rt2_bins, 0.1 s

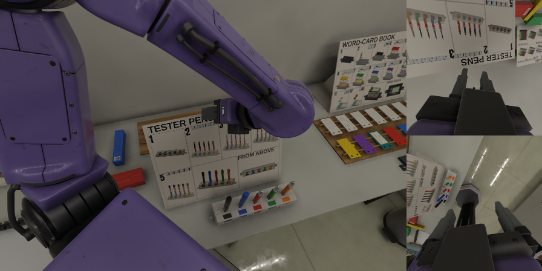R 379 -189 416, 0 0 -100, 0 -100 0, 94. L 391 217 307, 14 74 -66, -77 50 40, 32. Base. Head 36 54. Camera 109 42 672, 48 35 -81, 59 -81 0

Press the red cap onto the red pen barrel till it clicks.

0 128 128 128 128 128 128 0 131 147 129 117 123 151 168 128 128 128 128 128
